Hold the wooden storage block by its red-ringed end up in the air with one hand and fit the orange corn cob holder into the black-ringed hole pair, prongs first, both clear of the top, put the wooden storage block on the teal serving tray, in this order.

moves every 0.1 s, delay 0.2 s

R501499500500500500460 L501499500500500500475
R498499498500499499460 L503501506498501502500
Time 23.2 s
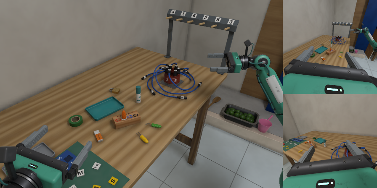C535 R582607470402508516515490598110e682669414 L457595338526510596595517472110e508638242

R492499495500497498460 L505505515495503504500
R485499492501496497460 L508509526491506506500
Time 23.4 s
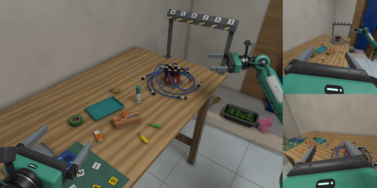C535 R582607470402508515515490598080e682668415 L458596339527511596594518472110e508638242

R480499490501494496500 L509513534488508508500
R478498488501493496500 L510515538487508509500
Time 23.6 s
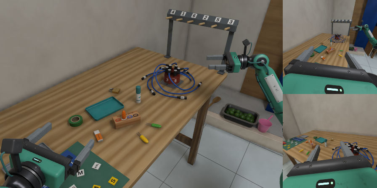C535 R578607468401510513511489599049e681668418 L459598344530518594592519466097e505635244

R478497488501493496500 L511515539487508509500
R478497487501493495500 L511514538487508509500
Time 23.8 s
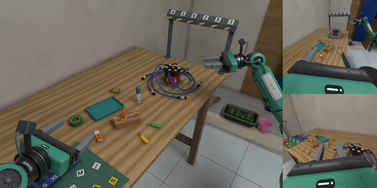C535 R573607466401513508506488599040e678666421 L461601353535529589588521458085e499631248

R478498488500493495500 L510514538487508510500
R479498488501494495500 L510515538486509510500
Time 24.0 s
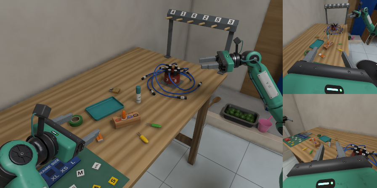C535 R568607463401517503500487599040e675664426 L463605361538540584584523451085e495628254

R479497488501494496500e479493515 L510515538486509509500
R478497488501493496500e477492514 L509514537487508509500
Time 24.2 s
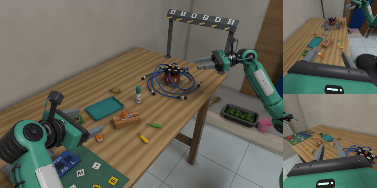C535 R563606461402521498495487599040e672663429 L464608369540551576579523443085e490625263

R478498487501493495500 L509514537487508510500
R479498487501493495500 L509513537487508510500
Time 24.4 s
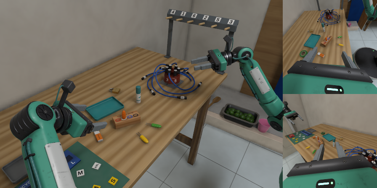C535 R558606458403524493490486599040e667661432 L466612378542560568573522436085e487623272

R479497488500493496500 L509513537487508510500
R478497488500493496500 L508513537487508509500
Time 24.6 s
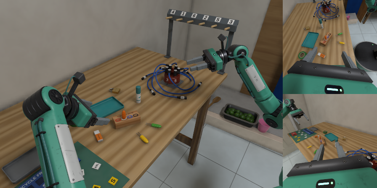C535 R553606455405527489484486598040e663659436 L468615386541570559567520429085e485620282

R478497487501493495500 L508513536487509509500
R478497488501493495500 L508513536487509510500
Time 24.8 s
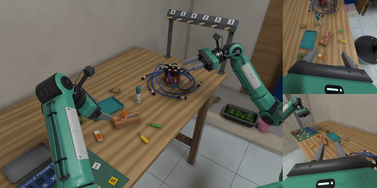C535 R548605453406530484479487597040e658656438 L469618394540577549562517423085e483616292

R479497488501494496500e474490508 L507513536487508510500
R479498488501494496500 L507514536487508510500
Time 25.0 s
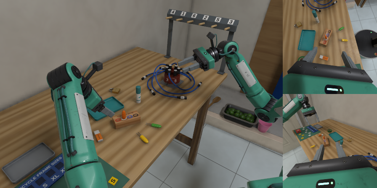C535 R543605450408534479473487595040e653654441 L471621402538584538555513417085e483613303

R478497487501493495500 L507516536487508510500
R478497488501493495500 L506524532489507508500
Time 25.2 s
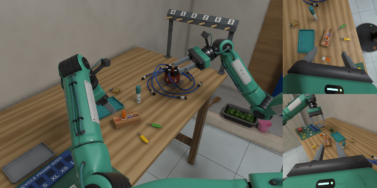C535 R538605448411537475468487594040e648652442 L472625410534590527549508413085e484608314

R479497488501494495500 L504535524492506506500
R482497488501494496500 L502537513495504504500
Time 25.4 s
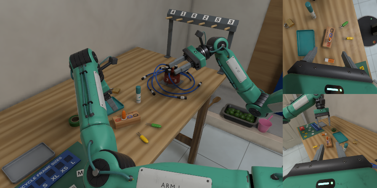C535 R533604445414541471463488592040e643649444 L473630418530594517543502410085e487605325

R486497490501495497500 L501531504
R492498494 L501519500
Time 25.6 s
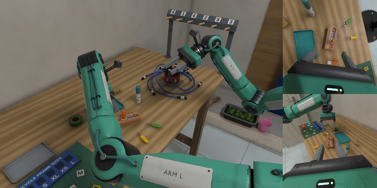C535 R529604443416544467458488590040e638646446 L474638421528595511540499408085e490606329

R497498497 L501508499
L501501499
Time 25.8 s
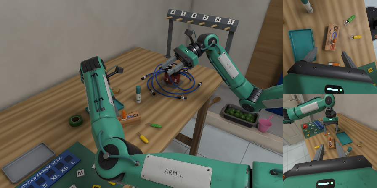C535 R526604442418545465456489589040e636645446 L474643421527595511540499408085e490608329

hold
hold
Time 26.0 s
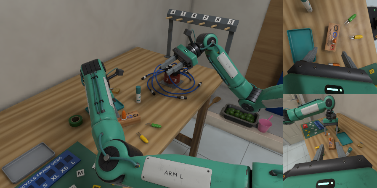C535 R526603442418545465456489589040e635645446 L474643421527596511540500408085e490608329

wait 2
L501498498
L502497498
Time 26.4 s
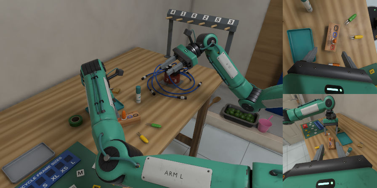C535 R526604442418545465456489589040e636645446 L474643421527596512540500408085e490609329

hold
L501499499
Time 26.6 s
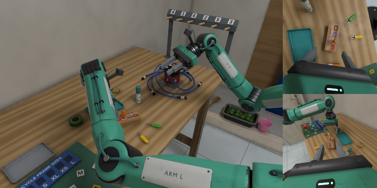C535 R526604442418545465456489589040e636645446 L474643421527596512540500408085e490609329

hold
L501501499
L502509499500500501500
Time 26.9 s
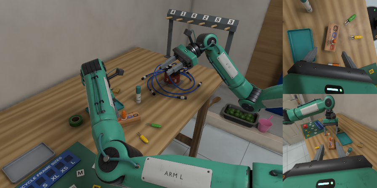C535 R526604442418545465456489589040e635645446 L474643421527596512540500408085e490609329

L503518499
R501499499 L504524499
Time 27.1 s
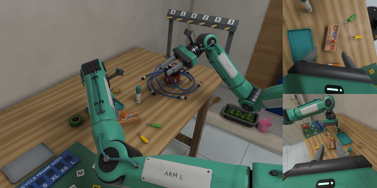C535 R526604442418545465456489589040e635645446 L474644421527596512540500408085e491609328

L505527499500500500485e504510499
L505524500
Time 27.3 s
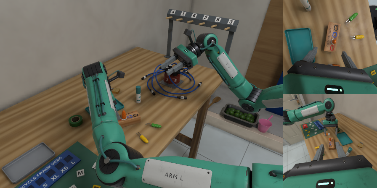C535 R526604442418545465456489589040e636645446 L475649421526596511540500408085e491612328

L505519500
L504514501
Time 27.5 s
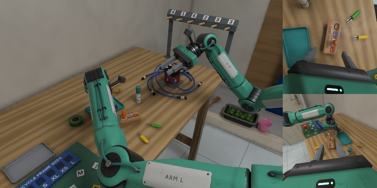C535 R526603442418545465456489589040e636644446 L476656421527596511540500408070e492614327

L503509501
L502504500
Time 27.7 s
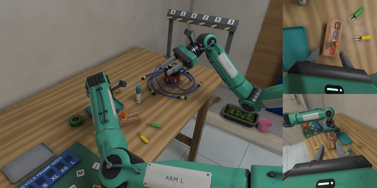C535 R526604442418545465456489589040e636645446 L477659421527596511540500408070e493616327

hold
L501499499
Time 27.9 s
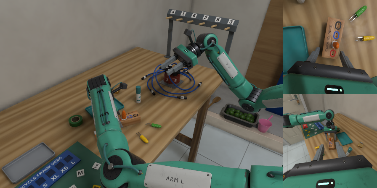C535 R526604442418545465456489589040e636645446 L477660422527596511540500408070e493616328

L501499499500500500460
L501499499500500500460
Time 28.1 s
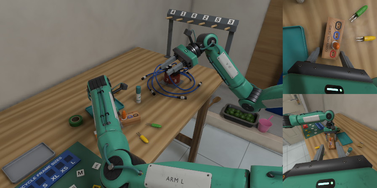C535 R526604442418545465456489589040e636645446 L477660422527596511540500408070e493616327

L501499499500500500460
L501499499500500500460
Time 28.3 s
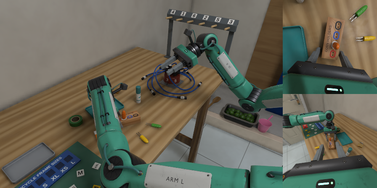C535 R526604442418545465456489589040e636645446 L477661421527596511540500408049e493616327

L501499499500500500490
L501499499501500500490
L501499499501500500490
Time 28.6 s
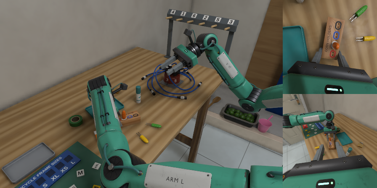C535 R526604442418545465456489589040e636645446 L477661421527596511540500408049e493616327

L501499499500500500500
hold
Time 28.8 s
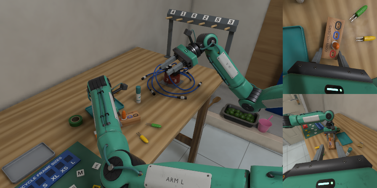C535 R526603442418545465456489589040e636645446 L477661421527596512540501408049e493617327

hold
hold
